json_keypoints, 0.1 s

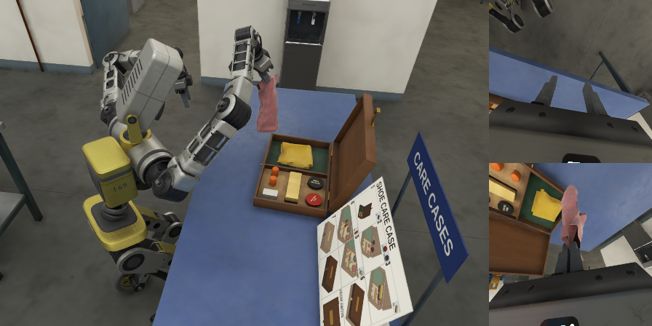R 539 -55 355, 48 0 -88, -1 100 0, 2. L 364 245 163, 16 -11 -98, 57 82 0, 50. Base. Camera -262 -999 1037, 45 60 -66, 81 -58 3
{"right": {"points": [482.0, -55.2, 460.6, 539.4, -66.3, 355.2, 539.2, -44.1, 355.2]}, "left": {"points": [344.7, 258.7, 280.8, 383.7, 274.3, 163.1, 344.2, 216.7, 163.1]}, "base": [0.0, 0.0, 0.000]}

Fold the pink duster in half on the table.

{"right": {"points": [481.8, -56.3, 460.5, 539.3, -66.1, 355.1, 539.3, -46.1, 355.1]}, "left": {"points": [345.3, 257.5, 280.8, 384.3, 273.1, 163.1, 344.8, 215.5, 163.1]}, "base": [0.0, 0.0, -0.073]}
